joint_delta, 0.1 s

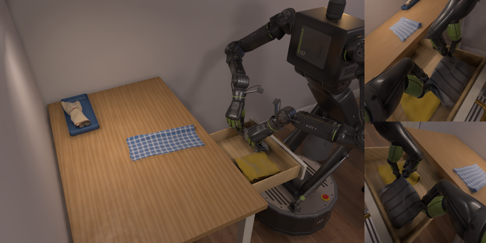R joints 40 40 -72 112 38 -54 44, 394 -51 764, -16 16 -97, 85 52 -5, 0, tips 16 33 124, 20 48 125, 4 47 125, -13 47 122, -27 49 109. L joints 37 42 -70 114 35 -55 48, 389 59 762, -16 -19 -97, -89 46 6, 2, tips 16 -29 124, 20 -47 124, 4 -46 125, -12 -46 121, -27 -49 109. Torso joints 411. Base. Camera 1094 869 1672, -32 -73 -60, -91 42 -4

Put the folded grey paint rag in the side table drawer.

R506486495455513523471500t501519493i500489496m500495497r500500500l500500500 L506487498461511520480498t501484495i500510495m500504498r500500500l500500500 B500500500
